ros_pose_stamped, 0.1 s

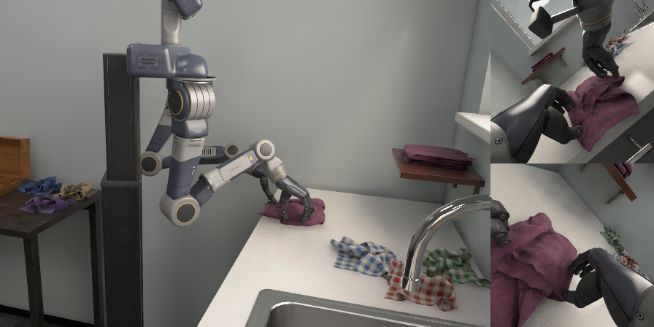R 416 -137 938, 0 -6 -100, 97 -25 1, 37, tips 15 21 124, 21 73 125, 4 73 125, -12 74 122, -28 76 109. L 411 21 945, 40 -30 -87, -70 51 -50, 38, tips 15 -20 125, 21 -73 125, 4 -73 125, -13 -74 122, -28 -76 109. Base. Camera 12 -1367 1442, 18 95 -25, 98 -18 5
right_pose: {position: {x: 0.4156, y: -0.1370, z: 0.9383}, orientation: {x: 0.791, y: 0.612, z: -0.017, w: 0.022}}
right_gripper: {position: 0.0374}
right_thumb: {thumb_x: 0.0150, thumb_y: 0.0206, thumb_z: 0.1242}
right_index: {index_x: 0.0209, index_y: 0.0728, index_z: 0.1254}
right_middle: {middle_x: 0.0040, middle_y: 0.0734, middle_z: 0.1250}
right_ring: {ring_x: -0.0122, ring_y: 0.0735, ring_z: 0.1220}
right_little: {little_x: -0.0276, little_y: 0.0756, little_z: 0.1091}
left_pose: {position: {x: 0.4115, y: 0.0214, z: 0.9451}, orientation: {x: -0.437, y: 0.862, z: -0.230, w: 0.115}}
left_gripper: {position: 0.0378}
left_thumb: {thumb_x: 0.0148, thumb_y: -0.0205, thumb_z: 0.1245}
left_index: {index_x: 0.0210, index_y: -0.0732, index_z: 0.1253}
left_middle: {middle_x: 0.0042, middle_y: -0.0733, middle_z: 0.1251}
left_ring: {ring_x: -0.0128, ring_y: -0.0740, ring_z: 0.1220}
left_little: {little_x: -0.0277, little_y: -0.0757, little_z: 0.1093}
base: {forward: 0.0000, left: 0.0000, turn_left: 0.000}

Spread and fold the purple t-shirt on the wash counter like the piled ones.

right_pose: {position: {x: 0.4162, y: -0.1378, z: 0.9347}, orientation: {x: 0.790, y: 0.612, z: -0.017, w: 0.023}}
right_gripper: {position: 0.0375}
right_thumb: {thumb_x: 0.0151, thumb_y: 0.0209, thumb_z: 0.1243}
right_index: {index_x: 0.0209, index_y: 0.0723, index_z: 0.1253}
right_middle: {middle_x: 0.0040, middle_y: 0.0735, middle_z: 0.1250}
right_ring: {ring_x: -0.0123, ring_y: 0.0734, ring_z: 0.1220}
right_little: {little_x: -0.0276, little_y: 0.0755, little_z: 0.1091}
left_pose: {position: {x: 0.4190, y: 0.0165, z: 0.9445}, orientation: {x: -0.437, y: 0.862, z: -0.230, w: 0.115}}
left_gripper: {position: 0.0377}
left_thumb: {thumb_x: 0.0149, thumb_y: -0.0204, thumb_z: 0.1246}
left_index: {index_x: 0.0211, index_y: -0.0738, index_z: 0.1253}
left_middle: {middle_x: 0.0041, middle_y: -0.0732, middle_z: 0.1251}
left_ring: {ring_x: -0.0128, ring_y: -0.0738, ring_z: 0.1220}
left_little: {little_x: -0.0276, little_y: -0.0753, little_z: 0.1093}
base: {forward: -0.0001, left: 0.0000, turn_left: 0.000}
